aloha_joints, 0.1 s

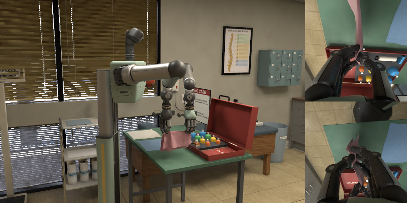R joints 99 25 -111 138 -72 -7 78, 316 -103 189, 0 0 -100, -54 84 0, 0, tips 0 -11 146, 23 -4 144, 0 6 149, -23 -3 145. L joints 96 9 -110 100 -71 2 122, 461 -7 171, 1 0 -100, -53 85 -1, 0, tips 0 9 146, 23 1 145, 0 -8 149, -23 1 145. Torso joints 834. Base. Camera 503 -1680 631, -17 97 -15, 99 17 0
[1.674, 0.152, -1.912, 1.738, -1.231, 0.035, 2.136, 0.00, 0.000, 0.009, 0.146, 0.023, 0.001, 0.145, 0.000, -0.008, 0.149, -0.023, 0.001, 0.145, 1.733, 0.435, -1.944, 2.411, -1.259, -0.124, 1.359, 0.00, 0.000, -0.011, 0.146, 0.023, -0.004, 0.144, 0.000, 0.006, 0.149, -0.023, -0.003, 0.145, 0.834, 0.000, 0.000, 0.000]

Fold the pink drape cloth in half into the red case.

[1.682, 0.154, -1.909, 1.734, -1.236, 0.047, 2.129, 0.00, 0.000, -0.003, 0.140, 0.023, 0.004, 0.144, 0.000, 0.005, 0.144, -0.023, 0.001, 0.144, 1.774, 0.425, -1.961, 2.413, -1.232, -0.098, 1.365, 0.00, 0.000, 0.001, 0.140, 0.023, -0.004, 0.144, 0.000, -0.006, 0.144, -0.023, -0.004, 0.144, 0.838, 0.000, 0.000, 0.000]
